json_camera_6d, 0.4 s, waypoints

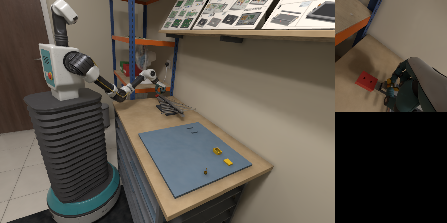R -64 -156 1401, -4 89 45, 90 -17 41, 3, tips 17 33 107, 19 57 108, 6 45 63, -10 43 56, -22 42 51. Base. Camera 542, 9 -90 -42
{"arm": {"position": [-0.064, -0.156, 1.401], "rotation": [-0.441, -0.425, 0.790, 0.897, -0.165, 0.411], "gripper": 0.003, "thumb": [0.017, 0.033, 0.107], "index": [0.019, 0.057, 0.108], "middle": [0.006, 0.045, 0.063], "ring": [-0.010, 0.043, 0.056], "little": [-0.022, 0.042, 0.051]}, "base": [0.000, 0.000, 0.000]}

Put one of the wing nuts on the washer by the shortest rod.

{"arm": {"position": [-0.065, -0.155, 1.401], "rotation": [-0.441, -0.425, 0.790, 0.897, -0.165, 0.411], "gripper": 0.019, "thumb": [0.016, 0.021, 0.108], "index": [0.016, 0.070, 0.108], "middle": [0.006, 0.044, 0.068], "ring": [-0.010, 0.041, 0.059], "little": [-0.021, 0.040, 0.054]}, "base": [0.000, 0.000, 0.001]}
